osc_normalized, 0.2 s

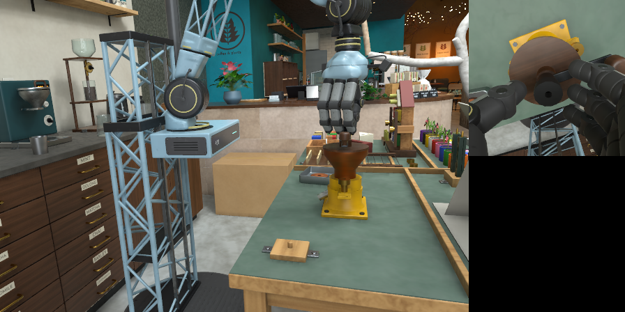R 568 -191 226, -2 -4 -100, -42 -91 4, 47, tips 0 -36 176, 30 33 178, 0 35 178, -30 32 178. Camera 544 -1109 349, -28 94 -21, 96 27 -6

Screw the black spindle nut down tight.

[-0.003, 0.000, 0.002, -0.001, 0.002, 0.498, 0.39, 0.000, 0.000, 0.000, 0.000, 0.000, 0.000, 0.000, 0.000, 0.000, 0.000, 0.000, 0.000]
